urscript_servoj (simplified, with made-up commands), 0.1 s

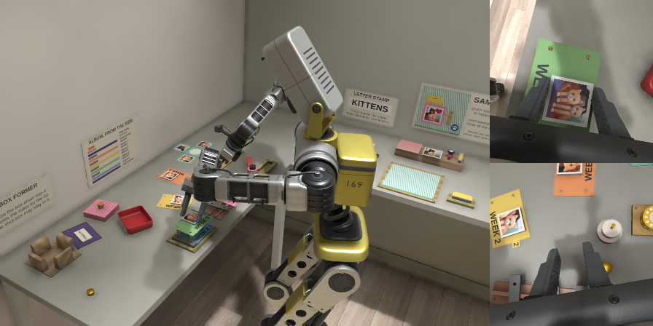R joints 97 72 -117 137 -138 68 85, 405 -271 102, 55 -8 -83, -14 -99 0, 30. L joints 85 -3 -104 80 -110 106 150, 440 21 74, 22 52 -83, 92 -40 0, 54. Torso joints 395. Base. Camera 142 1226 1007, 9 -86 -50, -99 -11 3
right: servoj([1.6988, 1.2612, -2.0349, 2.3866, -2.4108, 1.1946, 1.4836])
right: rq_move(186)
left: servoj([1.4791, -0.0472, -1.8065, 1.4046, -1.9166, 1.8546, 2.6266])
left: rq_move(130)
set_torso([0.395])
set_base([0.000, 0.000, 0.0000])

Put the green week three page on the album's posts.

right: servoj([1.6997, 1.2614, -2.0343, 2.3868, -2.4097, 1.1950, 1.4828])
left: servoj([1.4983, -0.0555, -1.8470, 1.3970, -1.8867, 1.8184, 2.6356])
left: rq_move(134)
set_base([0.000, 0.000, -0.0001])
